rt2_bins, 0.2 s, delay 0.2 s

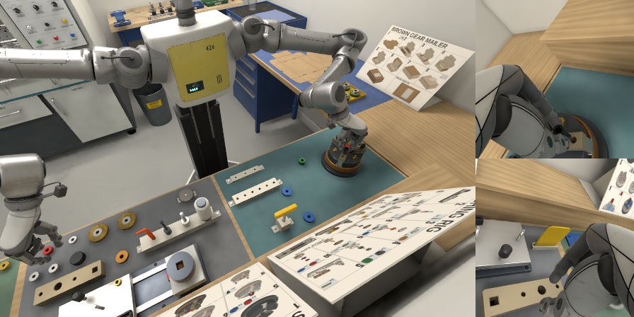R 474 -614 169, 0 1 -100, 71 -70 0, 10, tips 16 33 135, 17 71 136, 7 47 81, -11 43 71. L 585 342 139, 0 0 -100, -60 -80 0, 3, tips 16 -37 134, 17 -64 135, 7 -49 68, -11 -46 60. Camera 897 -240 732, -60 27 -75, 47 88 -6

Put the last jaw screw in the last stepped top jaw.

0 128 128 128 128 128 128 229 128 128 128 128 128 128 128 128 128 128 128 128 129 128 125 125 129 128 255 128 128 128 128 128 128 128 128 128 128 128 128
